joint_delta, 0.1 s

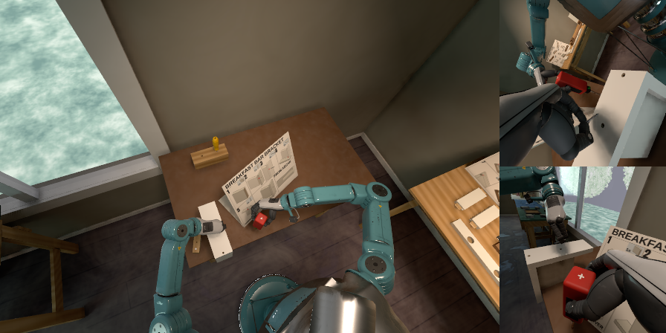R joints 64 64 -65 125 72 -45 49, 437 -131 954, -19 51 -84, 94 35 0, 36, tips 16 20 125, 21 70 125, 5 71 125. L joints 74 19 -57 72 -81 82 93, 534 26 951, 21 -25 -95, 58 81 -8, 0, tips 17 -38 106, 19 -52 108, 7 -44 65. Torso joints 285. Base. Camera 328 107 1910, 31 -34 -89, -64 -77 7

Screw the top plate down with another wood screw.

R501501501501500499500485t503534490i499479493m500488495 L464532531553513465431500t500497499i500503498m500500500
